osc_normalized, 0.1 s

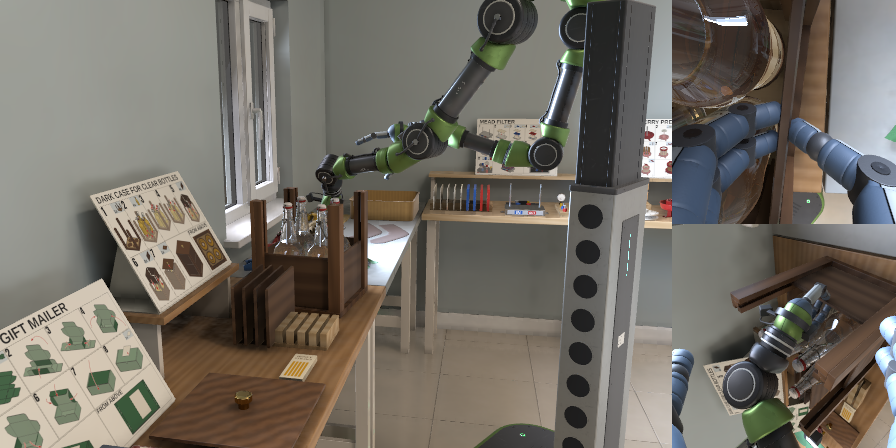R 617 92 1179, 49 59 -64, -54 -36 -76, 126, tips 0 -75 145, 12 74 146, -12 74 146. L 684 260 937, 12 15 -98, 41 -91 -9, 1, tips 0 10 144, 12 -9 146, -12 -9 146. Base. Camera -715 1707 1414, 67 -71 -21, -73 -68 -1

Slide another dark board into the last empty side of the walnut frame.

[0.000, 0.000, 0.000, 0.000, 0.000, 0.000, -1.00, 0.000, 0.000, 0.000, 0.000, 0.000, 0.000, 0.000, 0.000, 0.000, -0.001, 0.000, -0.004, 0.000, 0.000, 0.000, 1.00, 0.000, 0.000, 0.000, 0.000, 0.000, 0.000, 0.000, 0.000, 0.000, 0.000, 0.000, 0.000]
